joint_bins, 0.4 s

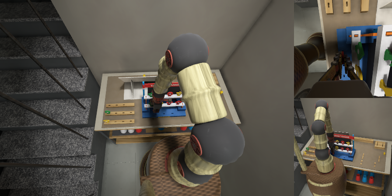R joints -8 12 49 106 1 13 -78, 428 58 111, 0 0 -100, 100 -10 0, 5. Torso joints 322. Base. Camera 41 182 1036, 48 -7 -88, -14 -99 0

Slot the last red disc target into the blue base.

128 132 131 126 128 124 128 0 128 128 128 128
